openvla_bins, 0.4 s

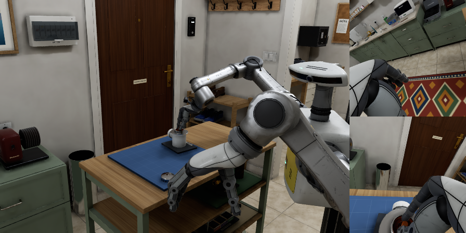R 23 54 1569, -36 91 20, -30 -32 90, 5, tips 16 33 134, 18 58 136, 7 48 68, -11 47 60. L 63 176 616, -2 95 30, 98 8 -19, 104, tips 9 10 133, 25 -112 135, 7 -113 135, -11 -113 131. Camera 1511, 2 -95 -30

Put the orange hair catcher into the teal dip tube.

128 112 118 129 127 127 38 127 121 128 127 138 128 128 127 132 128 126 132 128 128 128 128 128 128 255 128 128 128 128 128 128 128 128 128 128 128 128
